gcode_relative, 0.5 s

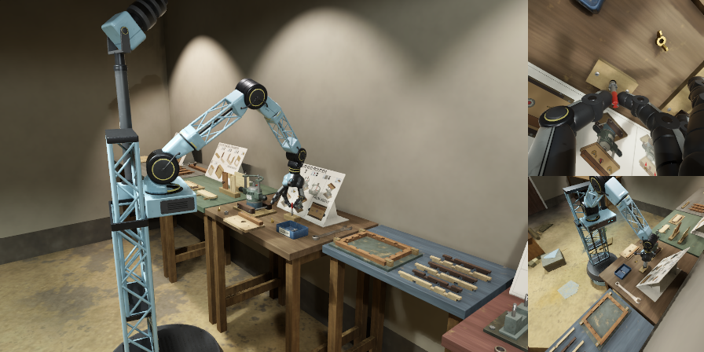R 753 131 932, -5 5 -100, -69 72 7, 4, tips 0 -17 175, 30 104 172, 0 11 178, -30 104 172. Base. Camera -163 -1633 1564, 38 89 -23, 92 -39 -1

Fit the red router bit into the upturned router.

G91 G1 X-16.9 Y29.8 Z95.4 A0.0 B0.0 C0.0 S0.0
M100 (index) 0.0 -1.3 0.7
M100 (ring) 0.0 -1.5 0.8
